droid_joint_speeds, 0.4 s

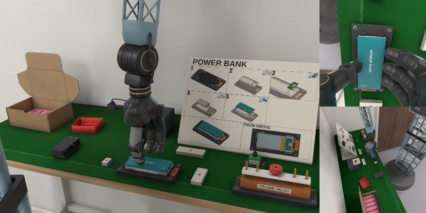R joints 45 80 0 112 -1 -12 -23, 379 -316 62, 0 0 -100, 94 -35 0, 38, tips 0 -32 176, 30 30 178, 0 30 178, -30 30 178. Torso joints 911. Camera -477 -400 540, 93 4 -37, 2 -100 -5

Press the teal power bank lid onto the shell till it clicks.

[0.00, -0.34, 0.00, 0.36, -0.02, -0.02, 0.01, 0.58, 0.000, -0.032, -0.001, 0.000, 0.035, -0.001, 0.000, 0.034, -0.001, 0.000, 0.032, -0.001, 0.000]
